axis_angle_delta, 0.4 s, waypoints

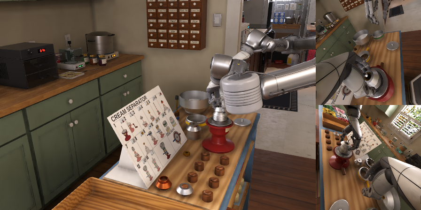R 522 -189 267, 0 0 -100, 76 65 0, 30, tips 15 28 134, 26 74 135, 7 74 136, -11 43 71. L 533 65 206, -22 5 -97, -62 76 18, 52, tips 13 -17 134, 26 -85 136, 7 -85 136, -11 -47 60. Base. Camera 267 1254 679, 41 -84 -35, -90 -43 -2

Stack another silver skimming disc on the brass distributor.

right position: -0.1 0.0 0.0; gripper: 3.0; thumb: 0.0 0.0 0.0; index: 0.0 0.0 0.0; middle: 0.0 0.1 -0.1; ring: 0.0 0.0 -0.1
left position: 0.0 0.0 -0.4; rotation: -0.24 -0.97 0.00 7.1; gripper: 3.7; thumb: -0.1 -2.2 -0.4; index: -0.1 1.2 -0.1; middle: 0.0 1.0 -0.3; ring: 0.0 0.1 0.0
base: 0.0 0.0 0.0
